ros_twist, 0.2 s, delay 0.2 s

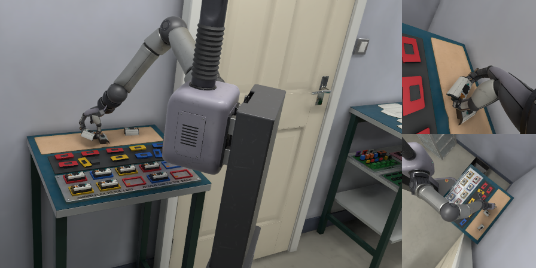R 517 -299 909, 0 1 -100, 98 -18 0, 51, tips 13 7 105, 20 71 105, 5 71 105, -8 35 48. Base. Camera -201 1023 1626, 21 -89 -41, -95 -28 13

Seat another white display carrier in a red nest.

twist: {linear: {x: -0.162, y: 0.106, z: 0.002}, angular: {x: -0.02, y: -0.01, z: -1.33}}
gripper: {position: 0.036}
thumb: {thumb_x: 0.000, thumb_y: 0.000, thumb_z: 0.000}
index: {index_x: 0.000, index_y: 0.000, index_z: 0.000}
middle: {middle_x: 0.000, middle_y: 0.000, middle_z: 0.000}
ring: {ring_x: 0.000, ring_y: 0.005, ring_z: -0.004}
cmd_vel: {linear: {x: 0.000, y: 0.000}, angular: {z: 0.00}}
